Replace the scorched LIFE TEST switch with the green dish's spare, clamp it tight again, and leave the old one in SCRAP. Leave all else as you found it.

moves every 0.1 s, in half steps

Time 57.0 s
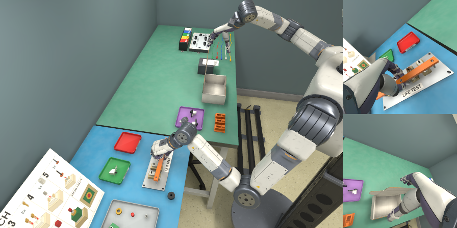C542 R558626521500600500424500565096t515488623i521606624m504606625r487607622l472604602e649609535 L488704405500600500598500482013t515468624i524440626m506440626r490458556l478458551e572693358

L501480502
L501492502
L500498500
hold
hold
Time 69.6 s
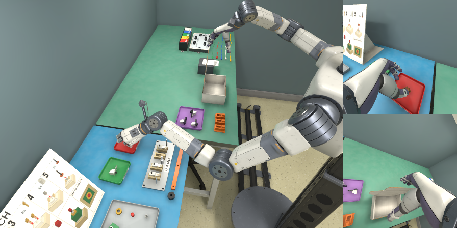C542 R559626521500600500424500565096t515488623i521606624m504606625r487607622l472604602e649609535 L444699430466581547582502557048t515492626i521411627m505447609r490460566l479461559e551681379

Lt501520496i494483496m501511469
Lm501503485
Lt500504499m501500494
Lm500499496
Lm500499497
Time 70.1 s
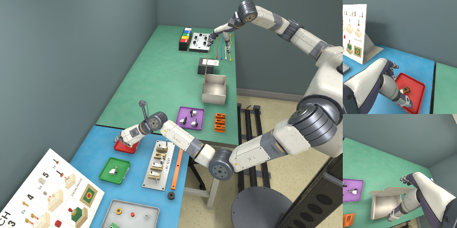C542 R559626521500600500424500565096t515488623i521606624m504606625r487607622l472604602e649609535 L444699430466581547582502557071t515513623i515397625m506457576r490460566l479461559e551681379

hold
L501500496t500494502i500506501
L499500479499496498500t500488502i500512501
L499500458499490496500t500489501
L498500439499484496500t500489500i500506499
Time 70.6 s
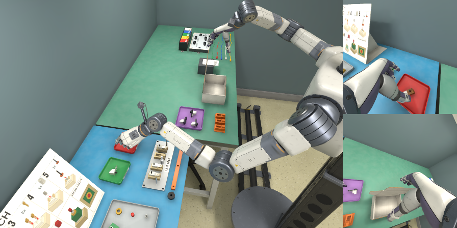C542 R559626521500600500424500565096t515488623i521606624m504606625r487607622l472604602e649609535 L444699426465582545580501559054t515502625i515409626m506456574r490460566l479461559e551681378

L498502427498482494500t500491499i500507499
L496502421497482492500t500490500i500509500
L496502421497480492500t500489500i500510500
L496502421496480493500t500489500i500511500
L498504425496482493500t500490500i500512500
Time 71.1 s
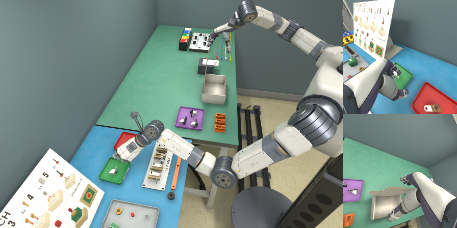C542 R559626521500600500424500565096t515488623i521606624m504606625r487607622l472604602e649609535 L443699406463585537569498572032t515486625i515423626m506456574r490460566l479461559e551682372

L497508429498484494500t500491500i500506500
L498516437498486494500t500491500i500506500
L497520448499488496500t500499500i500506499r500500499
L498522456499490496500t500497500i500503500r499500500
L497522461499492498500t500497499i500504499e501500478
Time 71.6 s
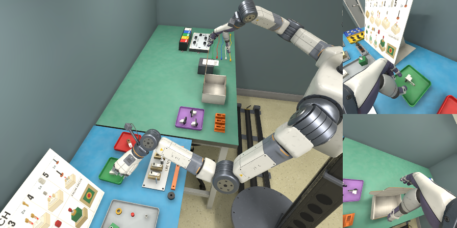C542 R559626521500600500424500565096t515488623i521606624m504606625r487607622l472604602e649609535 L443704389463587531559496581017t515476625i516433626m506456574r490460566l479461559e552683367

L499518466497494499500t500492498i500507498m500500497r500500497l500500498
L500510481t500499500i500499500m500500501r501500500l500501500
L500504494t500501501m500500501r500500501
Ll500500501
Li499499500
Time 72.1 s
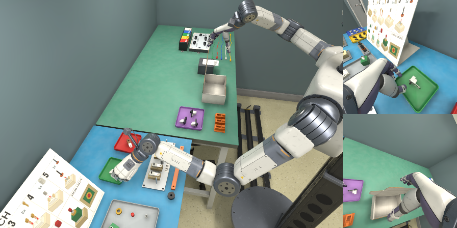C542 R559626521500600500424500565096t515488623i521606624m504606625r487607622l472604602e649609535 L443706385462588530558497582014t515474625i516433625m506456574r490460566l479461559e552683364

hold
hold
L487508511502502499500
L475518519
L472526522500502500500
L477530520500502500500
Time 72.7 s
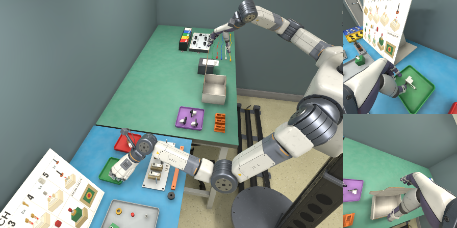C542 R559626521500600500424500565096t515488623i521606624m504606625r487607622l472604602e649609535 L439709388463588531559496581014t515474625i515433625m506456574r490460566l479461559e549681367

L484530514500502500500
L492526507
L497516503
hold
L500500500
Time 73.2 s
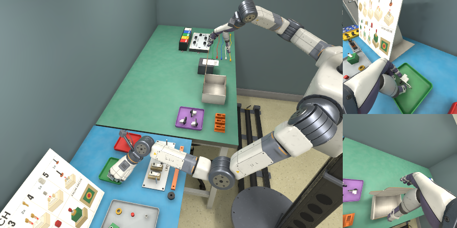C542 R559626521500600500424500565096t515488623i521606624m504606625r487607622l472604602e649609535 L436714390463588531559496580014t515474625i515433625m506456574r490460566l479461559e548680369

Lt500494500i500504500
hold
Lt500494500i501505500
Lt500495500i501505500
Lt500495500i501505500
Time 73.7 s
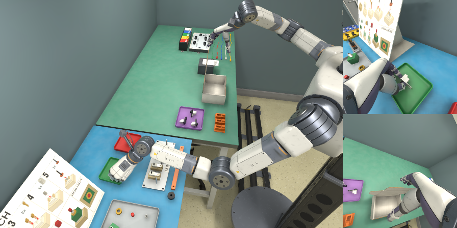C542 R559626521500600500424500565096t515488623i521606624m504606625r487607622l472604602e649609535 L436714390463588531559496581004t515466625i516439626m506456574r490460566l479461559e548680369

Lt500495500i500505500
Lt500496499i500503499r500500499
L500502500t500494498i500505498m500500497r500500497l500500498
L500500500l501500497
L500488500t500492497i501508498m500500497r500500497
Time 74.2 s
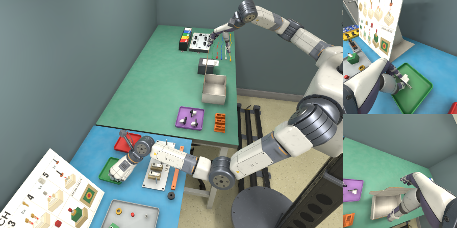C542 R559626521500600500424500565096t515488623i521606624m504606625r487607622l472604602e649609535 L436714390463588531559496581002t515465625i516440625m506456572r490460564l479461557e548680369

L500474500m500500497r500500497l501499498
L500462500t501492498m500500497r500500497l500499498
L500460500
L500474500m500500497r500499498l500499498
hold
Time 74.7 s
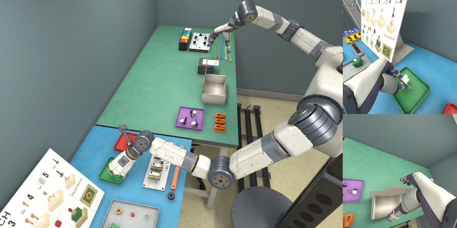C542 R559626521500600500424500565096t515488623i521606624m504606625r487607622l472604602e649609535 L436706390463588531559496581002t515465625i516441626m507456568r490459560l478459554e547679369

hold
hold
hold
L503480503497504497500
L509464508492510494500
L522466516480524486500
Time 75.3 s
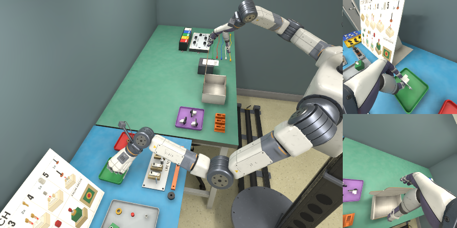C542 R559626521500600500424500565096t515488623i521606624m504606625r487607622l472604602e649609535 L438702391467590529563498577002t515465625i516441626m507456567r490459559l478459553e546678369

L536482526471536476500
L545488533465546472500
L549492538462548469500
L549494538459550467500
L549494538460550469500e479478501
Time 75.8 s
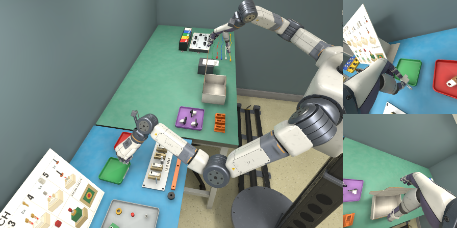C542 R559626521500600500424500565096t515488623i521606624m504606625r487607622l472604602e649609535 L450700399497600507587499550002t515465625i516441626m507456567r490459559l478459553e543675368

L551494540460550469500
L551494540460550469500
L551496540461550467500
L551498540461548467500
L551498540462548469500
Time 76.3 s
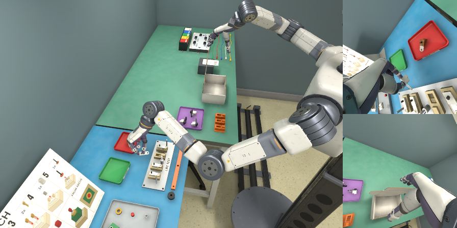C542 R559626521500600500424500565096t515488623i521606624m504606625r487607622l472604602e649609535 L464698407520592466598483509002t515465625i516441626m507456567r490459559l478459553e539670372

L553498539462548469500
L555504536463546470500
L551510531466542474500
L543518521473534477500
L534520514482526483500
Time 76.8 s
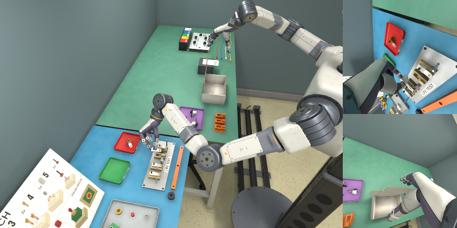C542 R559626521500600500424500565096t515488623i521606624m504606625r487607622l472604602e649609535 L479700415519569430587456480002t515465625i516441626m507456567r490459559l478459553e538669378

L528522507485520486500
L521520506488516489500
L512512504
L505504503497502499500
hold
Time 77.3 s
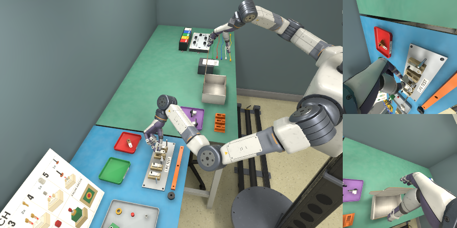C542 R559626521500600500424500565096t515488623i521606624m504606625r487607622l472604602e649609535 L482703416516563424582449476002t515465625i516441626m507456567r490459559l478459553e539670379

hold
hold
L499512498
L499520498503498501500
L500522500
L498516501500498500500
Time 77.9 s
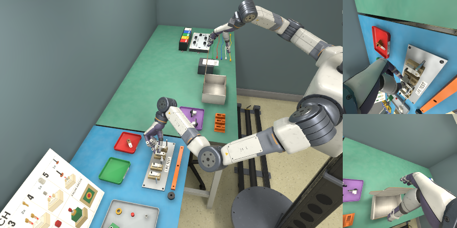C542 R559626521500600500424500565096t515488623i521606624m504606625r487607622l472604602e649609535 L482706416517563424583450476002t515465625i516441626m507456567r490459559l478459553e540671379

L495508497498500501500
L490504495494500502500
L493506498484500503500
L498508507474500505500
L502510512470500506500t503492498i501505499r500499499
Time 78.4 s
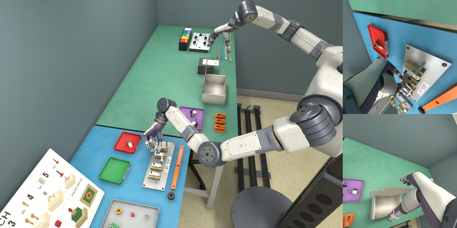C542 R559626521500600500424500565096t515488623i521606624m504606625r487607622l472604602e649609535 L481708416516553417584449483002t514465625i516441625m507456567r490459559l478459553e540669383

L501508510472500505500
L500508506482500504500
L501506504
L503506501
hold
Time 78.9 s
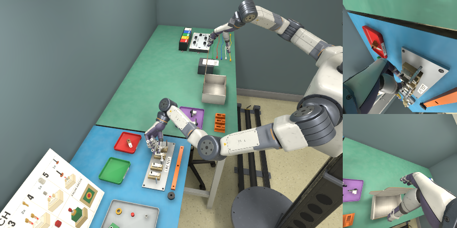C542 R559626520500600500424500565096t515488623i521606624m504606625r487607622l472604602e649609535 L482709417515544411585449489001t516465625i516441626m507456567r490458559l478459553e540668389

L500504500
hold
L500502500
hold
Lt500494498i500505498
L500500500t500498500i500502500
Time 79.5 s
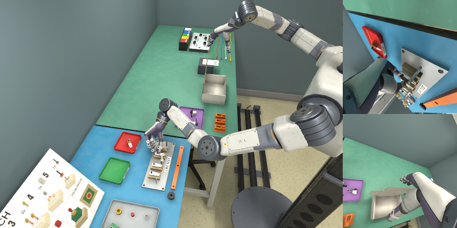C542 R559626521500600500424500565096t515488623i521606624m504606625r487607622l472604602e649609535 L481709417515544411585449489002t516465625i516441626m507456567r490458559l478459553e540668389

Lt500501500i500499500
L500498500t501503500i500497500
L500496500t501505500i500494500
Lt500508499i499491499m500500502r500501503l500500502
L500494500t499505499r500502503
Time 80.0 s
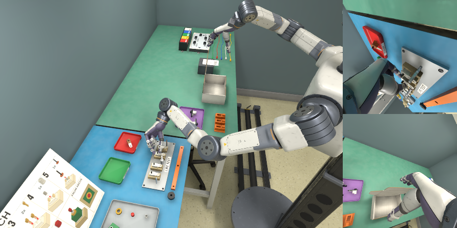C542 R559626521500600500424500565096t515488623i521606624m504606625r487607622l472604602e649609535 L482709417515544411585449489010t516471625i516435626m507456567r490459559l478459554e540668389

L499482504i499497500m500500502r500502504l501502503
L500468506504500501500t499500500i500501500m500500502r500501503l501502503
L504458505516496505500m500500502l500501503
L506454500528494507500m500500502r500500502l500500502
L507462496528494507500i500501500m500500502l500500502
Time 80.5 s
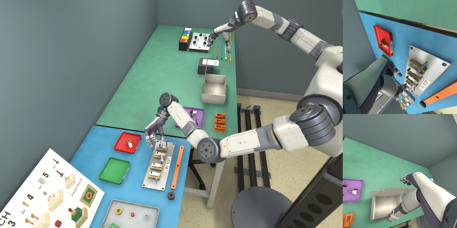C542 R559626521500600500424500565096t515488623i521606624m504606625r487607622l472604602e649609535 L482701418515554417587453485014t515473624i515433625m507456570r490461564l479461558e539668385

L506474494522494507500m500500502
L504488499512496504500m500500502r500499501
Lm499500502
Lm499500502
Lm500500502
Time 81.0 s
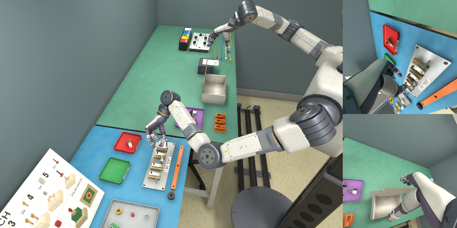C542 R559626521500600500424500565096t515488623i521606624m504606625r487607622l472604602e649609535 L483698418515563424589458483013t515473624i515433625m506457573r490460566l479461560e539670381

hold
Lt500504501i500494502m500500505
Lt500515502i500482502m499497520
Lt500529501i503472501m498475542
Lt500532498i506471498m497451544
Lt500523496i506480496m501450526
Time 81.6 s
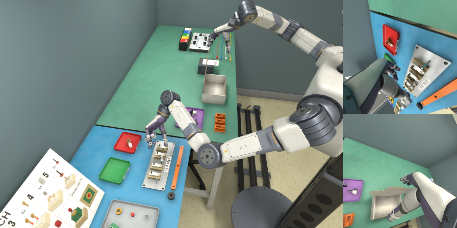C542 R559626521500600500424500565096t515488623i521606624m504606625r487607622l472604602e649609535 L483698418515563424589458483068t515501626i518404627m504433619r490460566l479461560e539670382

Li506490498m502462507
Lm502481500
hold
Li500499500
hold
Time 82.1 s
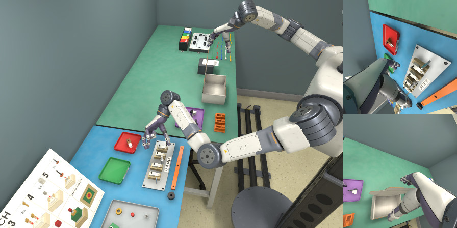C542 R559626521500600500424500565096t515488623i521606624m504606625r487607622l472604602e649609535 L483698418515563424589458483096t515512623i524394624m506394626r490460566l479461560e539670382

hold
L508498493511498502500t500492502i500507502m500504500
L520496483523496507500t500483501i500512501m500512499
L530494475533494510500i500513501m500511500
L533494472537492511500t500489500i500510499m500512500e526532432
